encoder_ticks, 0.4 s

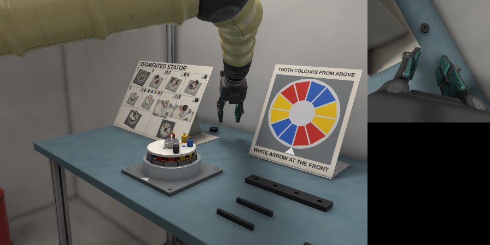R joints 106 36 57 79 -63 -40 -16, 971 -168 105, 36 39 -85, 73 -68 0, 46. Torso joints 655. Base. Camera 92 -854 368, 67 70 -26, 72 -69 0
3258,2452,2700,2944,1337,1597,1865,46,655,0,0,2048

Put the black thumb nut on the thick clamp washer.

3089,2397,2911,2748,1488,1490,1430,46,656,0,0,2048
